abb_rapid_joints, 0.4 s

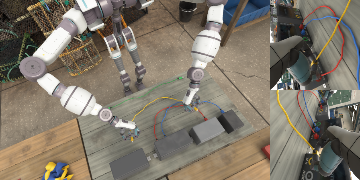R joints 111 59 -127 98 8 -8 29, 785 -330 101, 64 -19 -74, 32 95 3, 2, tips 24 42 133, 27 73 135, 9 55 79. L joints 116 35 -133 94 29 -17 15, 825 138 97, 65 23 -73, -15 97 17, 2, tips 24 -42 133, 27 -74 136, 9 -56 78. Torso joints 518. Base. Camera 1046 -313 1149, -47 14 -87, 47 87 -12
T_ROB_R: MoveAbsJ [110.8,58.9,-126.7,97.9,7.8,-7.5,29.2], vmax, fine, tool0;
T_ROB_R: g_MoveTo 2.3;
T_ROB_R: Set_thumb [23.8,41.6,132.8];
T_ROB_R: Set_index [26.7,73.4,135.5];
T_ROB_R: Set_middle [8.8,55.1,79.4];
T_ROB_L: MoveAbsJ [116.1,34.5,-133.4,94.0,29.0,-16.6,15.1], vmax, fine, tool0;
T_ROB_L: g_MoveTo 2.5;
T_ROB_L: Set_thumb [24.3,-42.0,133.3];
T_ROB_L: Set_index [26.6,-73.8,135.7];
T_ROB_L: Set_middle [8.5,-56.0,78.2];
Set_torso [518.0];
Set_base [0.0,0.0,0.0];

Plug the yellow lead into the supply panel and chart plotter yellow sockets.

T_ROB_R: MoveAbsJ [110.9,52.8,-129.0,83.3,6.7,12.9,26.7], vmax, fine, tool0;
T_ROB_R: g_MoveTo 0.0;
T_ROB_R: Set_thumb [25.3,55.3,126.7];
T_ROB_R: Set_index [29.2,60.3,128.2];
T_ROB_R: Set_middle [8.8,55.1,79.3];
T_ROB_L: MoveAbsJ [119.6,23.0,-145.5,80.0,33.6,5.3,11.2], vmax, fine, tool0;
T_ROB_L: g_MoveTo 0.6;
T_ROB_L: Set_thumb [25.3,-53.0,127.3];
T_ROB_L: Set_index [28.6,-61.8,129.7];
T_ROB_L: Set_middle [8.6,-56.0,78.1];
Set_base [0.1,-0.1,0.0];
